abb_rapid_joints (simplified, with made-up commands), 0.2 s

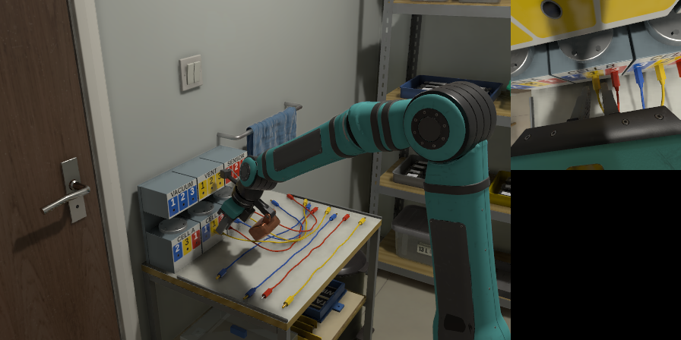R joints -3 7 114 21 29 146, 784 82 68, 50 20 -84, 37 -93 0, 20. Base. Camera -283 763 769, 74 -55 -39, -61 -79 -2
MoveAbsJ [-3.4,7.0,114.3,21.1,28.7,145.7], v10, fine, tool0;
g_MoveTo 20.5;
Set_base [0.0,0.0,0.0];

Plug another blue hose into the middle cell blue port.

MoveAbsJ [-1.1,6.0,114.5,30.6,34.7,126.2], v200, fine, tool0;
Set_base [0.1,0.1,0.0];
